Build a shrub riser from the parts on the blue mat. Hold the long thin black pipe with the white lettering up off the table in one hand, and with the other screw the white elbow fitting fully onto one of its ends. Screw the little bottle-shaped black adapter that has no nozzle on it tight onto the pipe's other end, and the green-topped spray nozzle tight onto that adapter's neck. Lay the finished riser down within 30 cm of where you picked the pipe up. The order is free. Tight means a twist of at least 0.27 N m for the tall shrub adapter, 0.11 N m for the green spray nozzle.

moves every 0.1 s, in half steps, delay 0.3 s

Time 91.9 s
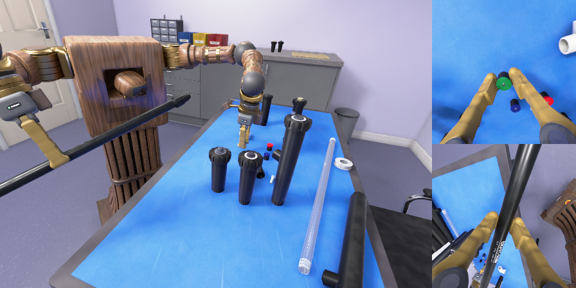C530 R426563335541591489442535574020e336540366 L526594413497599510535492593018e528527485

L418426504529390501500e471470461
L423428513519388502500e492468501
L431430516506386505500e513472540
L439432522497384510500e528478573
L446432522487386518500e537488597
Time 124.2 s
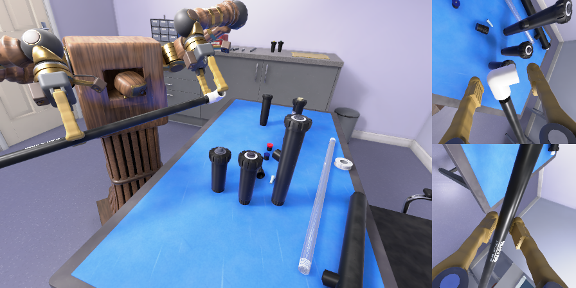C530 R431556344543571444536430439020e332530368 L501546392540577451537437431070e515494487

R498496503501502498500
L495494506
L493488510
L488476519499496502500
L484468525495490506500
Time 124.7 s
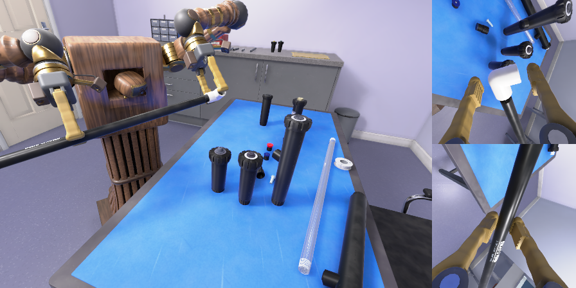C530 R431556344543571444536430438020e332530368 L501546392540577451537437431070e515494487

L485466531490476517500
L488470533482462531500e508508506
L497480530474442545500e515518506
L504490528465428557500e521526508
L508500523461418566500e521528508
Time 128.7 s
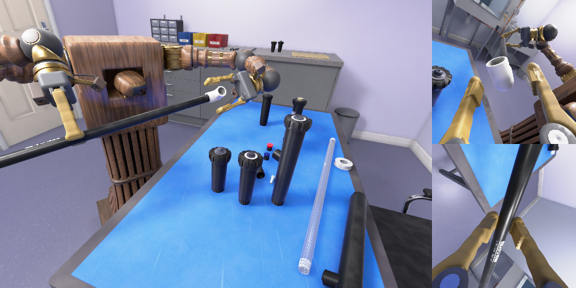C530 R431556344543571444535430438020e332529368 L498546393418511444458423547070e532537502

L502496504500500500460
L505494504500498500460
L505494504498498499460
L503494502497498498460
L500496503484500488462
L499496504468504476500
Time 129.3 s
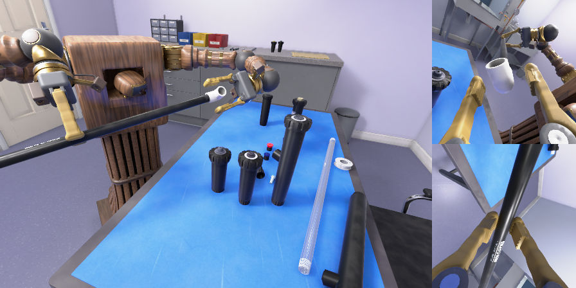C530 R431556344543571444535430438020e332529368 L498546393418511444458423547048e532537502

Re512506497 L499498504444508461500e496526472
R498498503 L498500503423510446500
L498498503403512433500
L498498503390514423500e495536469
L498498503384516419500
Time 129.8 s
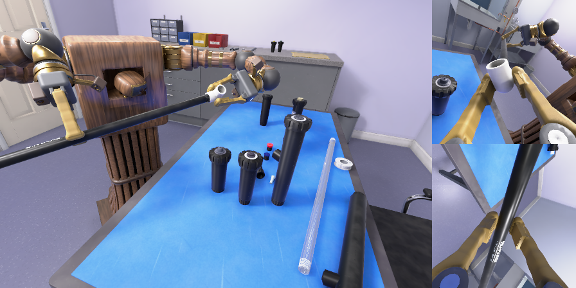C530 R431556344543571445535430438020e332529368 L499545393418511443451435558026e532537502

L499498504380516416500e494542468
L500498503379516415500
L499498504379516415500
L498498503379516415500e491540468
L498498503379516415500
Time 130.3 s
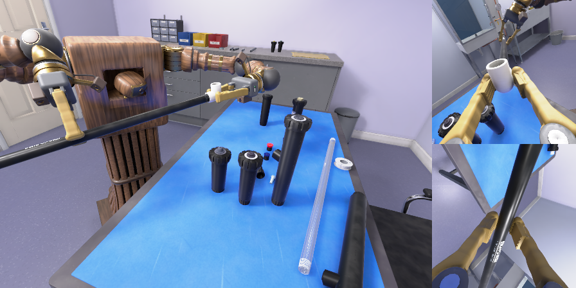C530 R431556344543571445535430438020e332529368 L498546393418511443446519582026e532543502

L498498503379516415500
L498498503379516415500e489540464
L498498503379516415500
L499498504379516415500
L499498504378516417500
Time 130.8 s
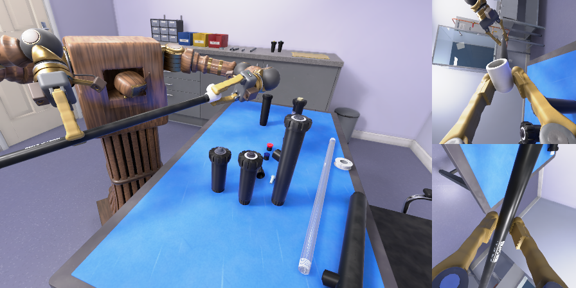C530 R431556344543571445535430438020e332529368 L498546393418511443495596526026e531551500

L499498504377516414500e493516470
L498498503377518414500e495504474
L498496503377518414500
L498498503379516415500e496502472
L499498504379516415500
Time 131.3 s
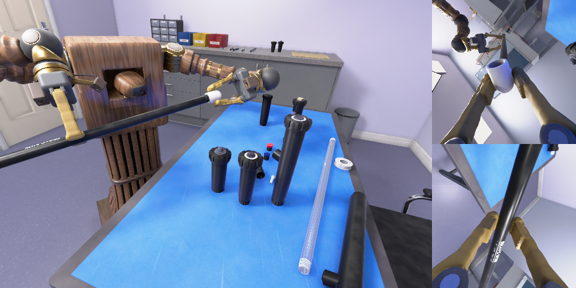C530 R431556344543571445535430438020e332529368 L498546393419511443547570446026e530555500

L499498504379516415500e495506474
L499498504377518414500e496500472
L498498503377518414500
L498498503377518414500e495502474
L499498504379516415500
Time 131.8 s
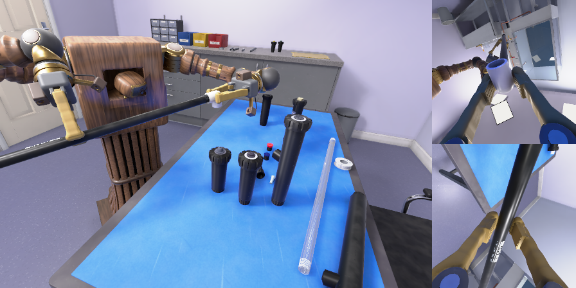C530 R431556344543571444535430438020e332529368 L498546393419511443555484418026e530556499

L499498504380516416500
L499498504393514426500
L498498503410512436500
L498498503433510453500
L499498504452506467500
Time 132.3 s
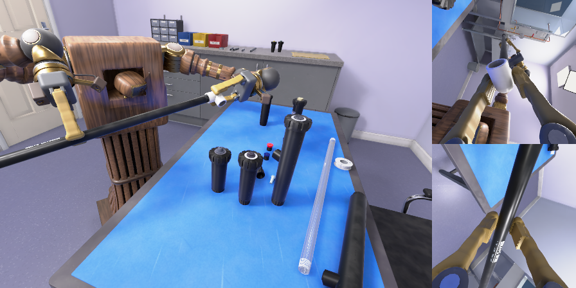C530 R431556344543571444535430438020e332529368 L498546393419511443513408464026e530556499

L499498504473504480500
L499498504486502489500
hold
hold
hold
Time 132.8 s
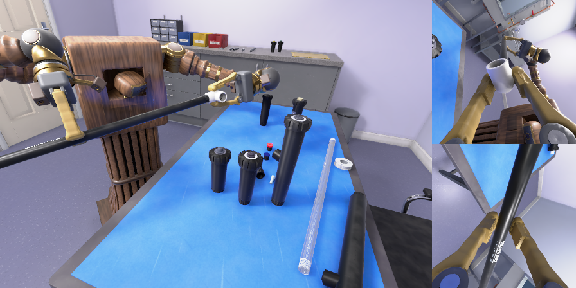C530 R431556344543571445535430438020e332529368 L498546393418511443480403510026e529559498

hold
L499498504500500500540
L500498503500500500540
L500498503500500500540
L498498503500500500539
hold
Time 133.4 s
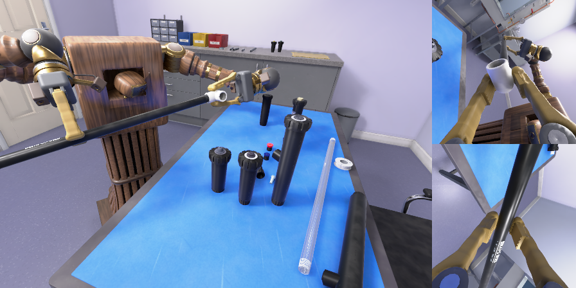C530 R431556344543571445535430438020e332529368 L498546393418511443478403513035e529559498

hold
L498498503510498507500
L498498503526496519500e495502474
L498496503553492537500
L498498503578490556500
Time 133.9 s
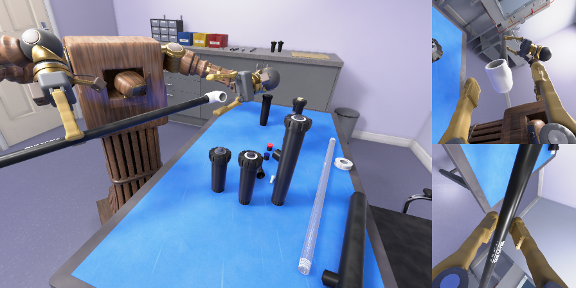C530 R431556344543571444535430438020e332529368 L498546393418511443478403512082e529559498

L499498504599486568500
L500498503608484575500e502480484
L499498504613484579500
L498498503613484579500
L498498503615484580500
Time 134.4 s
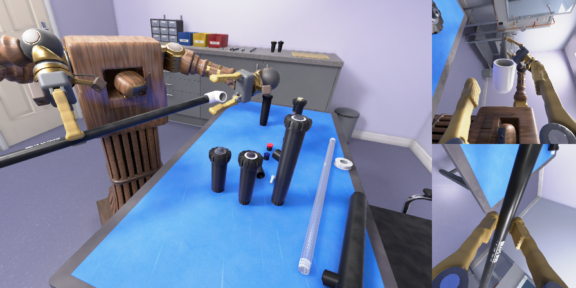C530 R431556344543571444535430438020e332529368 L498546392418511443505403475082e530556499

L498498503615484580500
L498498503615484580500
L500498503615484580500e499478477
L499498504615484580500
L498498503614484582500
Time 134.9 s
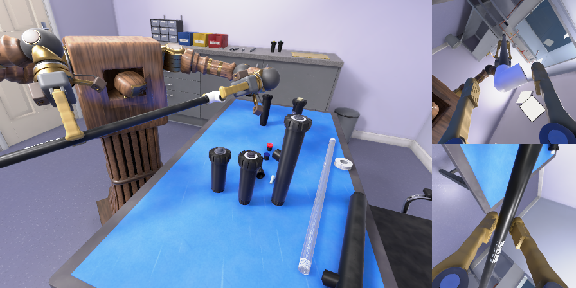C530 R431556344543571444535430438020e332529368 L498546393418511443550465421082e531550501

L498498503614484582500
L498498503613484579500
L498498503613486579500e497478473
L498498503615486580500
L498498503615484580500
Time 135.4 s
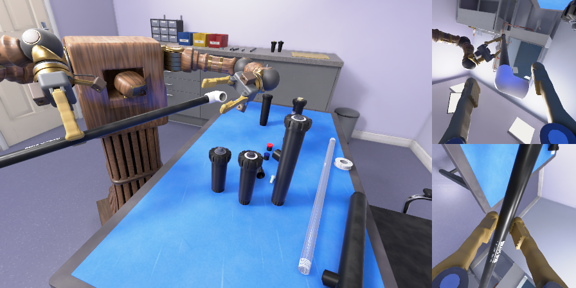C530 R431556344543571444535430438020e332529368 L498546393419511443549565442082e532543502

L498498503615484580500
L499496504615484580500e496480475
L499498504615484580500
L498498503615484580500
L498498503615484580500
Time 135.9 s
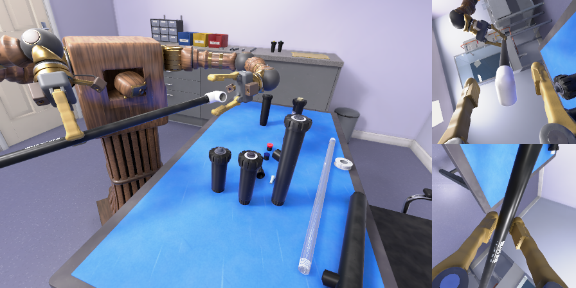C530 R431556344543571444535430438020e332529368 L498546393418511443502599517082e532537502

L498498503614484582500
L498498503614484582500
L498498503615484580500e493478465
L498498503615486580500
L498498503615486580500
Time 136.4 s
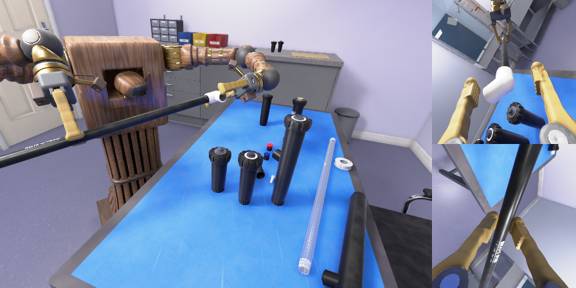C530 R431556344543571444535430438020e332529368 L498546393419511443456553573082e532532502

L498498503615484580500
L498496503613484579500
L498498503613484579500e490476463
L498498503605486573500
L498498503589488561500
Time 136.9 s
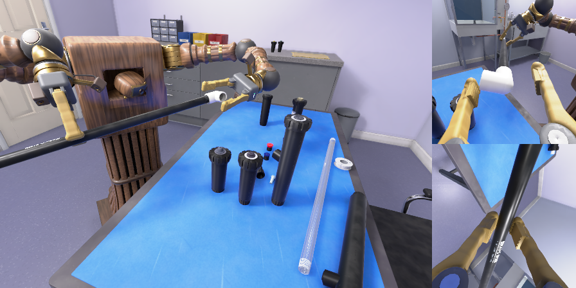C530 R431556344543571444535430438020e332529368 L498546393418511443446451568082e530524500

L499498504562492544500
L499498504537494525500
hold
hold
hold
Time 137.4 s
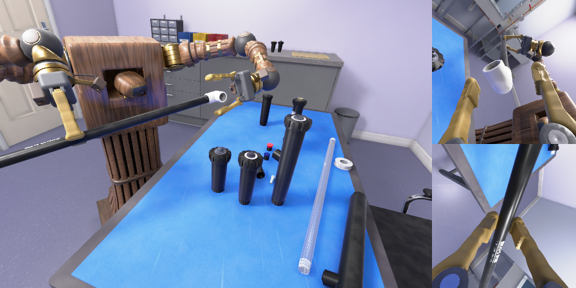C530 R431556344543571444535430438020e332529368 L498546393418511443474405519082e529519499

L498498503
L498498503498500499460
L498500503497500500460
L498502503499500502460
L499502504499500502460
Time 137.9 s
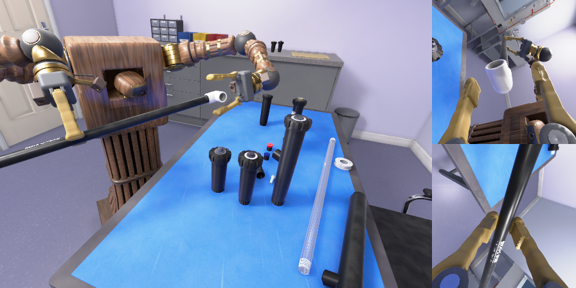C530 R431556344543571444535430438020e332529368 L498546393419511443478403512082e529519499

L499500504498502499460
L499498504486502489473
L499498504469504477500
L499498504446506462500
L499500504425510447500
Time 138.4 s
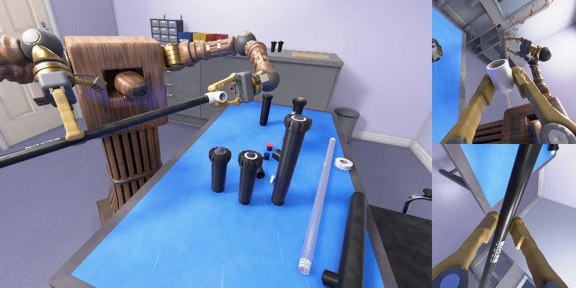C530 R431556344543571444535430438020e332529368 L498546392418510443478404515026e529519499

L499498504406512435500e505542476
L498498503393514426500
L499498504387514421500
L499498504384514419500
L498498503382514417500
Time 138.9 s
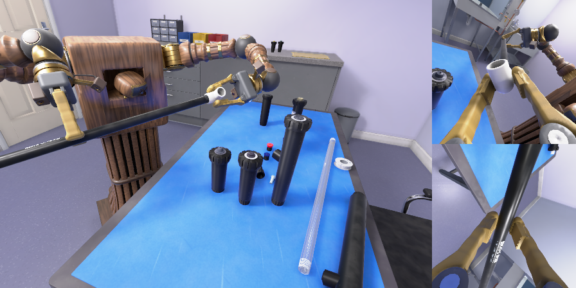C530 R431556344543571444535430438020e332529368 L498546393418510443451437560026e530524500

L499498504382514417500e502542477
L498498503382516417500
L498498503382516417500
L498498503381516419500
L499498504381514419500e500544473
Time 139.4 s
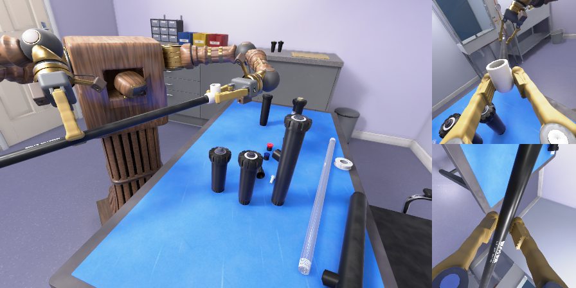C530 R431556344543571445535430438020e332529368 L498546393418511443448530580026e532531501

L499498504381514419500
L499498504382514417500
L498498503380514416500
L498498503380514416500
L498498503382516417500e495542466
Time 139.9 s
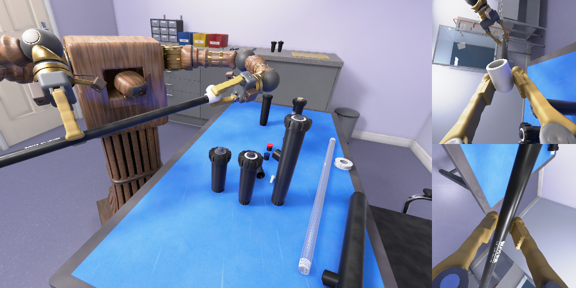C530 R431556344543571444535430438020e332529368 L498546393418510443494596526026e532537502

L499498502382516417500
L499498502381516419500
L498498503381516419500
L499498504381516419500
L499496504381516419500
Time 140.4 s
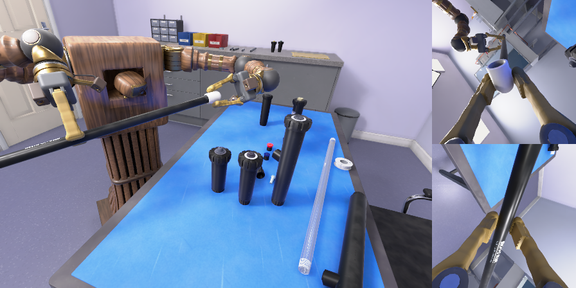C530 R431556344543571444535430438020e332529368 L498546392418511443546572448026e532544501

L498496503382516417500e489542467
L498498503382516417500
L498498503382516417500
L499500504382516420500
L499498504393514426500
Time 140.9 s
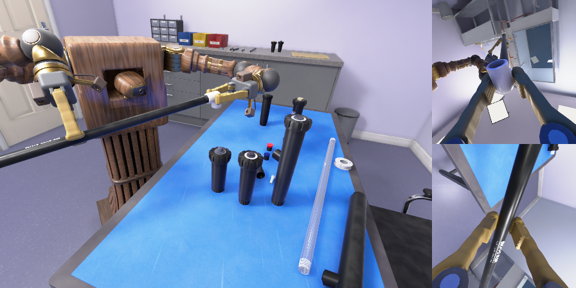C530 R431556344543571445535430438020e332529368 L498546392418511443556491418026e531548501

L498498503408512436500
L498498503427510448500e488528469
L498498503441508459500
L499498504454506468500
L499498504465504477500
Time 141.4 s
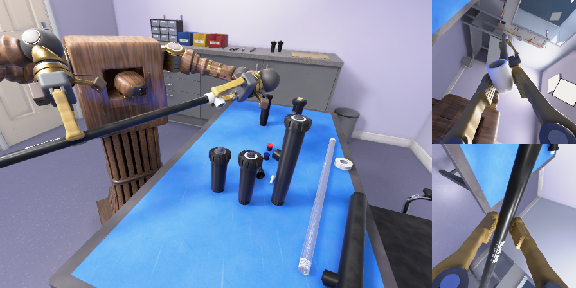C530 R431556344543571445535430438020e332529368 L498546392418510443520413455026e530555499

L499496504478502486500
hold
L498498503495500496500
hold
hold
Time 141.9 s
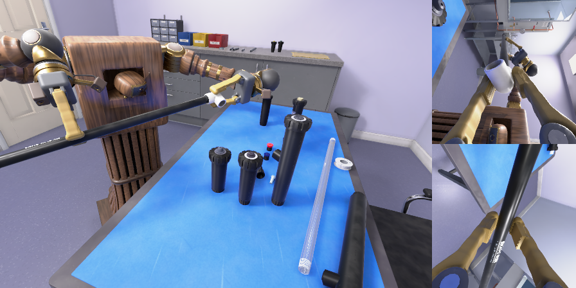C530 R431556344543571444535430438020e332529368 L498546392418510443505403475026e529557499

L499498504498500499512
hold
hold
hold
hold
hold
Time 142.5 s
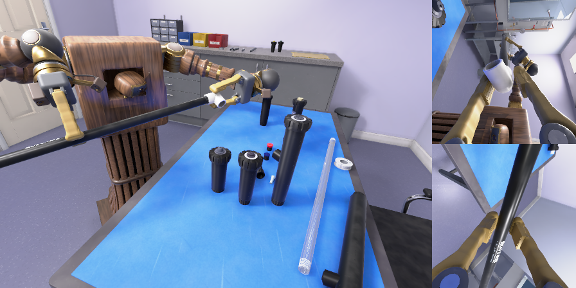C530 R431556344543571444535430438020e332529368 L498546392418510443505403476038e529557499

L502496507
L512496514
L524492525504500498500
L534486538515500494500
R502496504498500499500 L537476547531498488500
R507498508494498498500 L526464542552490481500
R516498512491498496500 L507450528569482471500e507410470
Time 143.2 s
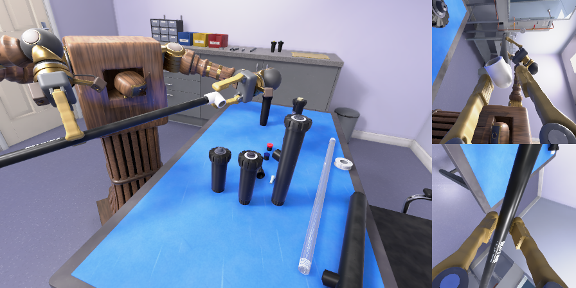C530 R431556344543571444535430438020e332529368 L501545395418512444504404474038e530556501

R530500517483498492500 L481440496580466462500
R543500519476498489500 L461432466584450458500
R555498526471496486500e561528488 L442434437581434455500
R563496532466496482500e568528488 L428438422573422455500e442350360
R570492537465496479500e577530490 L415450417565412456500e418354349
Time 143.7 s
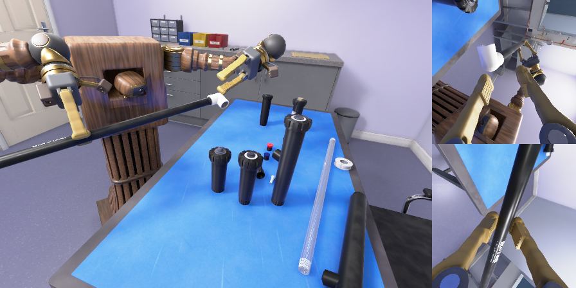C530 R435556346545565439534424444020e335530367 L502537398433552448494425434038e532537499

R571488538465498479500e582526494 L405464417558406456500e388362342
R573482542467500478500e588526496 L398488426552406457500e365380343
R571478545467500478500e592524501 L396510438545410459500e350406346
R569474548467502478500e596522504 L407534454536422465500e361444369
R566472549465504479500 L427546468526438472500e382476390
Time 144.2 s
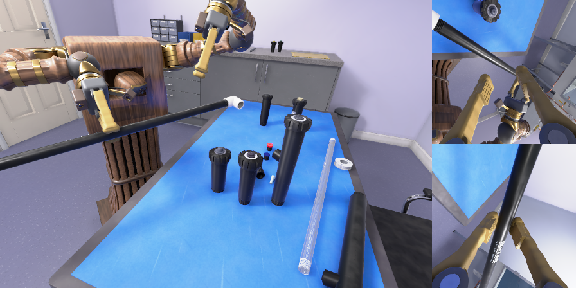C530 R447555351552545427525411462020e346533365 L488528383478587456519460411038e522513479

R559472549469506482500 L453546480516458482500
R549474544472506484500 L476540489510476490500
R534480535478504489500 L488524496
R521486525485502494500
R511490516
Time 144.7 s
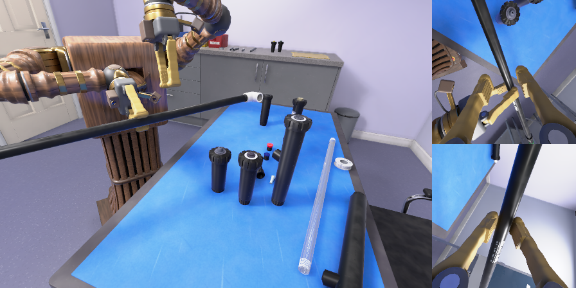C530 R462550360553518417510402485020e369536367 L473536374515596476553471420038e496498456

hold
hold
L499500504
hold
hold
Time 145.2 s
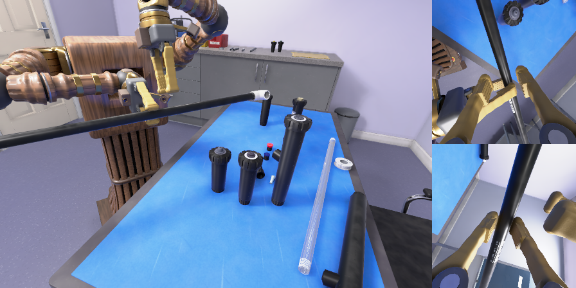C530 R465549363553511416508401491020e374536369 L472538373516596477554472421038e495499455

hold
R498498503 L499508502
L500520500
L502538497
L505550494499498502500
L504554491e503544475
L506550492e503544475
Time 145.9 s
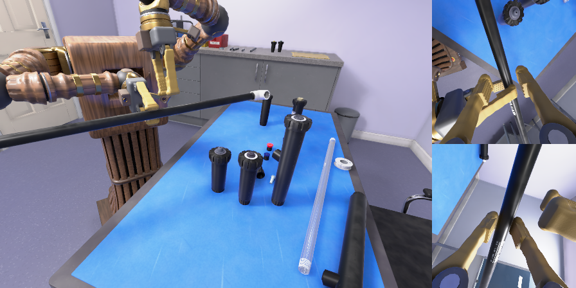C530 R465549363553511416508401491020e374536368 L473540373516596477554472421038e496499455

L505538494e499540477
L502526497
L500514500
hold
hold
